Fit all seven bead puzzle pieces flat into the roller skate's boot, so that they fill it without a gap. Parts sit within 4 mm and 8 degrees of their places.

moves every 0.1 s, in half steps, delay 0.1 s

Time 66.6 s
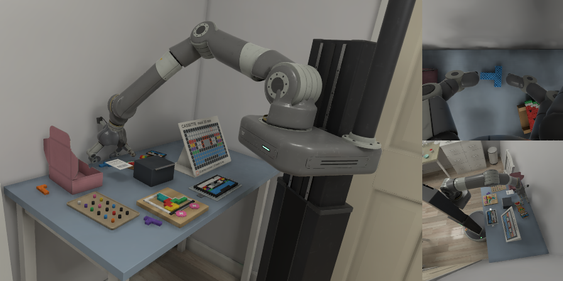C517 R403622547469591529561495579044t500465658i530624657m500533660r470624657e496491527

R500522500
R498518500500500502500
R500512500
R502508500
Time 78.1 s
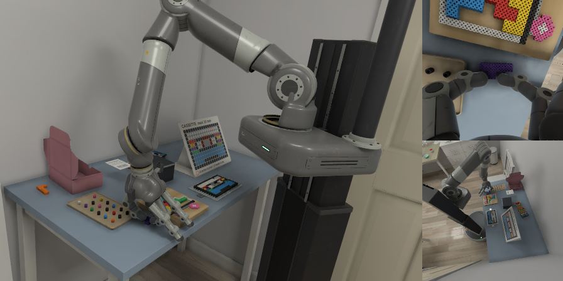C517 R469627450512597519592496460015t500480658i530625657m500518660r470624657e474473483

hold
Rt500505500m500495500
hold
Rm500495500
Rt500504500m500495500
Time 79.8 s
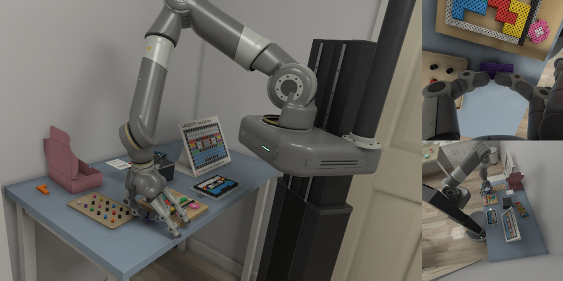C517 R470623450512598519594495466007t500483658i530611668m500513660r470611667e476471484

R505466508489442493500e528480540
R505472510489434493500e528486546
R505476512489432495500e530490547
R505478514489430495500e531494549
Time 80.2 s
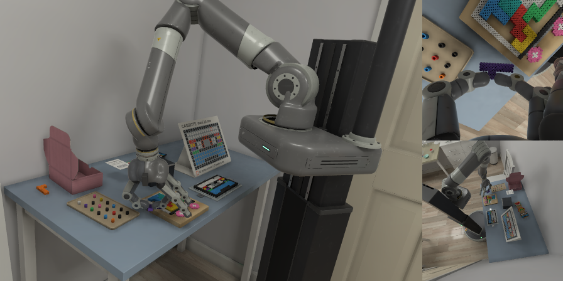C517 R470615452508598515598489518007t500483658i530611668m500513660r470611667e483466495

R508480517489430495500
R508484519490430497500
R508486521490430497500e539498553
R510490521490432499500e539504555
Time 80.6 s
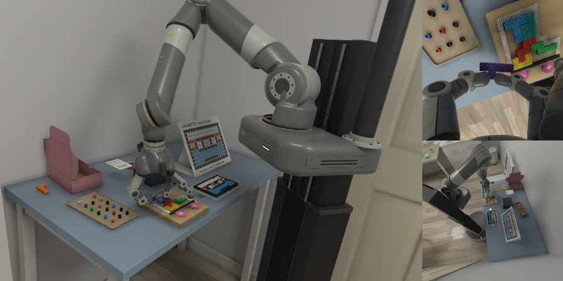C517 R472612456504599511578490562007t500483658i530611668m500513660r470611667e489464503

R510494521490432501500e539506553
R510496519492430501500e539508549
R512500519492430501500e540510546
R510502519492430503500e540512546
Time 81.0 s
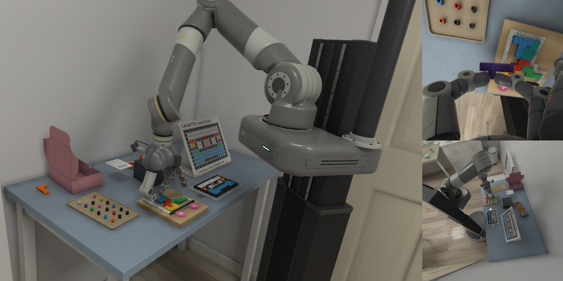C517 R474610460500600506535495594007t500483658i530611668m500513660r470611667e498466514

R510504517492432505500e540514546
R508506519492432505500e542516544
R506508522493432507500e544514542
R506508524493434509500e548514542
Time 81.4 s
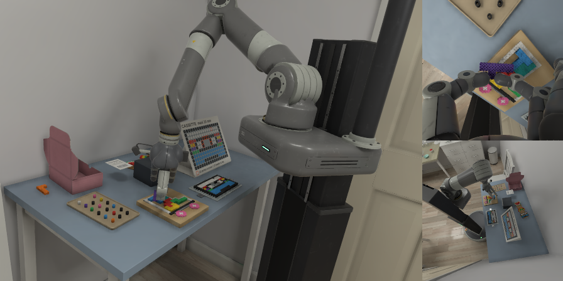C517 R475611464495600498482501598007t500483658i530611668m500513660r470611667e507469524

R506510526493436509500e550516540
R505512528495438511500e547516536
R503514528495440511500e545514532
R502516526495446511500e541516526
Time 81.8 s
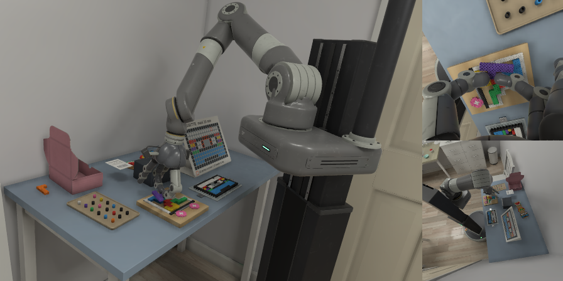C517 R477614470491599490437502578007t500483658i530611668m500513660r470611667e517472533

R502520522497456510500e530518523
R501522516499470506500e516522519
R501522508498484504500e505522514
R500516504e501518508
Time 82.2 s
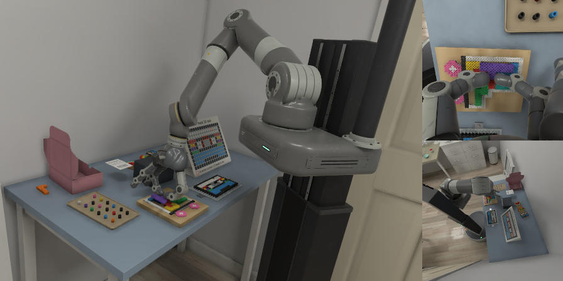C517 R477618474488598484417499556007t500483658i530611668m500513660r470611667e523476538

R500506500e500508504
Re500502500
hold
hold
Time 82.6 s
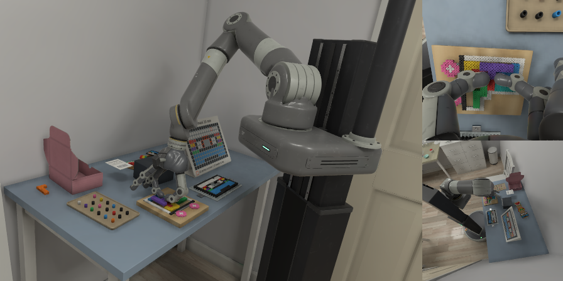C517 R477620474488598484416499555007t500483658i530611668m500513660r470611667e523478539

hold
R500502500498500498500
R500504500496500496500
R500504500
R500504502
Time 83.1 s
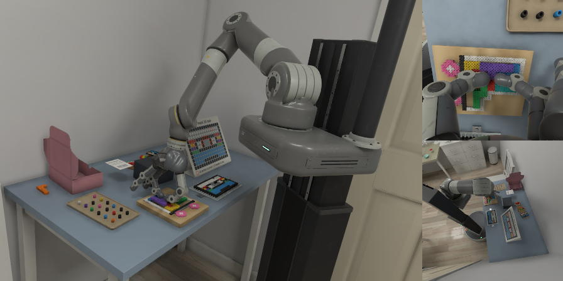C517 R477620474489598482416501555007t500483658i530611668m500513660r470611667e523478539

R500504500
R500504500
R500504502
hold
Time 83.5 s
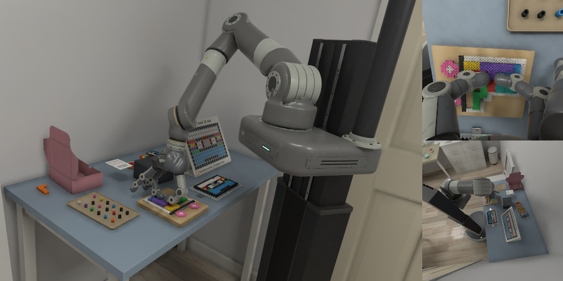C517 R477621474489598482416501555007t500483658i530611668m500513660r470611667e523479539

R502504502
R500504500
Rt500503498m500497499
R500502498
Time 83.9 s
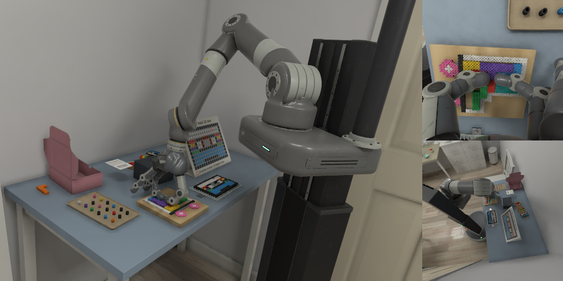C517 R477622474489598482417501555007t500483658i530611668m500513660r470611667e522480539

hold
R500500500
hold
hold
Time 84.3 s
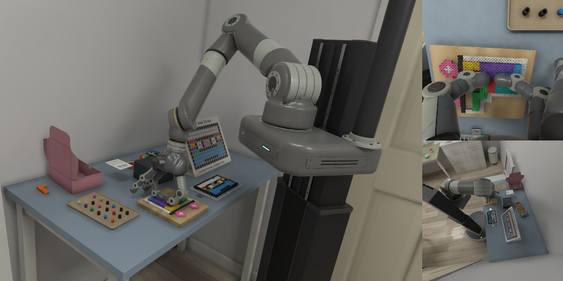C517 R477622474489598482417501555007t500483658i530611668m500513661r470611667e522480539

Rt500502499m500498499
Rt500501500m500499500
Rt500499500m500501500
Rt500498500m500502500
Rt500497500m500503500
